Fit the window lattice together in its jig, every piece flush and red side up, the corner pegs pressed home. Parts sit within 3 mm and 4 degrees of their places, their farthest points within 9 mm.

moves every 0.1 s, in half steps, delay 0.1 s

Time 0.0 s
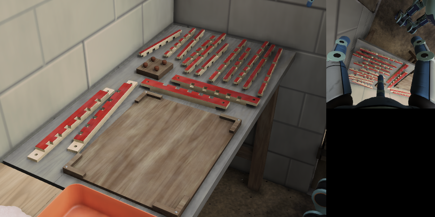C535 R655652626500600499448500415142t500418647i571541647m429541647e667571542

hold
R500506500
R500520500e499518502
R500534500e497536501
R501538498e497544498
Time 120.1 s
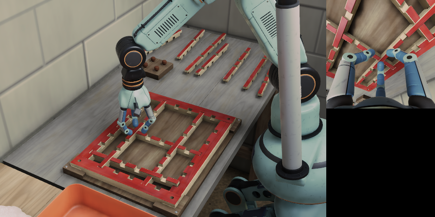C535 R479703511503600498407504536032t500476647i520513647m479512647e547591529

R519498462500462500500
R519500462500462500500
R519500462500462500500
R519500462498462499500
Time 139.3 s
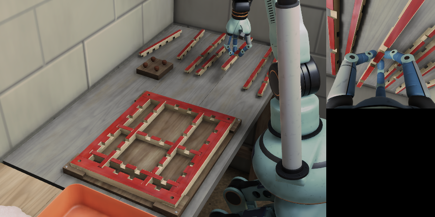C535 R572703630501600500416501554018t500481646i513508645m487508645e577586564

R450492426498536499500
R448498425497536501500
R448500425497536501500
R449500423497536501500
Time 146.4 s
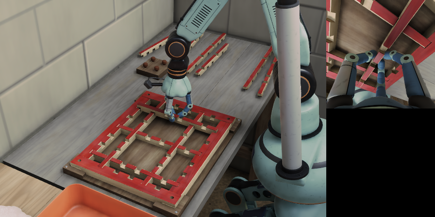C535 R510713539498600494550506587015t500481646i511508644m489509644e565582538

R501512503
R500500500
hold
hold
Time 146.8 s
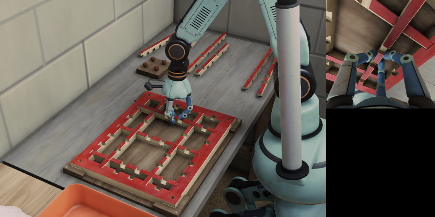C535 R510715540498600494550506587015t500481646i511508644m489508644e564583538

hold
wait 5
R499498502
R496500503
R499502502
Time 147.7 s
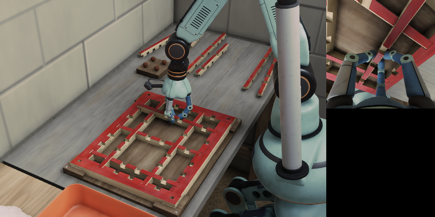C535 R510714540498600494550506587015t500481646i511508644m489508644e564583538

R503502499i499497499
R503504499
R500506500
R500508500
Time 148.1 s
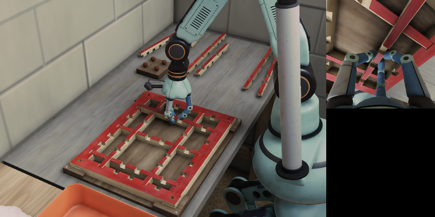C535 R510715540498600494550506587015t500481646i511508644m489508644e564583538

R500500500
hold
hold
hold
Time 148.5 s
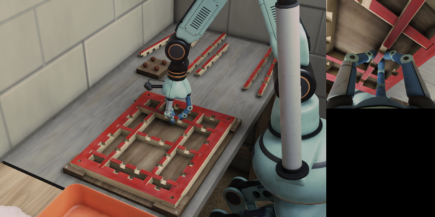C535 R510715540498600494550506587016t500480646i511509644m489509644e564583538

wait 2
Rt500505498m502497499
Rt500502499i500499500m501499500
Rt500499500i501500500m499500500
Rt500497500i503502500m497501500
Rt500497500i503502500m496502500
hold
Ri503501500
Rt500499500i504501501m496501501
Ri505501502m496501502
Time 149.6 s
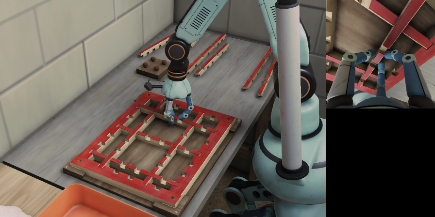C535 R510715540498600494550506587023t500477646i514510644m486510644e564583538

R500496500i504501502m496501502
R502492501i503501501m497501501
R502484501
R500478500
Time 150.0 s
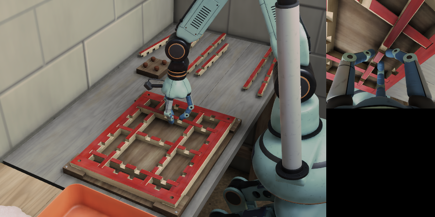C535 R510714540498600494550506587029t500477646i519511646m482512646e564583538

R500478491502500501500
R502482480503500499500
R501490473503498499500
R501496473
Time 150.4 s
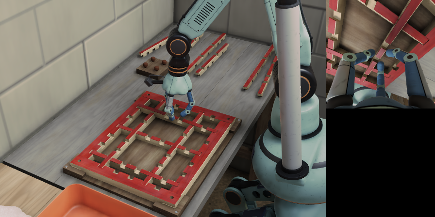C535 R510710538498600495550506587030t500477646i520512646m480512646e568581537

R503500483
R501502494
hold
hold
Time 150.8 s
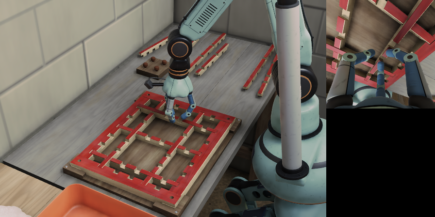C535 R510709534498600496549505587031t500477646i520512646m480512646e569581537

hold
R500508500
R500514500501502498500
R500516500i501500501m499500501
R501518498
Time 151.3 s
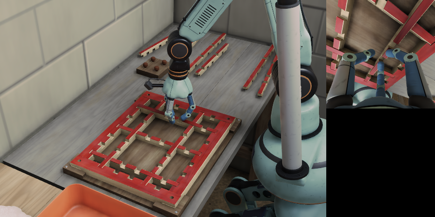C535 R510710534498600496549504587030t500477646i519511645m480512646e568581537

R501516498i502501502
hold
Ri503501503m497501501
Ri504501503
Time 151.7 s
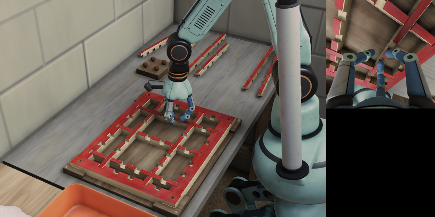C535 R510712534498600497550504587029t500477646i518511645m481511646e566582537

hold
R503502499i505501503m496501501
R502492501500500500500
R503472506500498500500i506502503
R510454515500494500500t500499500i503501501
